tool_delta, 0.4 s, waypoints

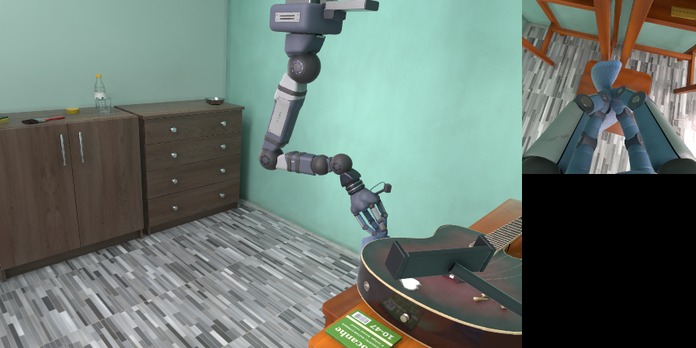R 417 560 1133, 54 76 -37, -84 46 -29, 0, tips 0 -5 149, 9 2 149, 3 10 148, -8 0 150. Base. Camera 1282, 2 32 95, 100 -5 0

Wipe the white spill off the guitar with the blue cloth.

R501498500500500500500t500534474i456498460m497455462r546500458 B500500500
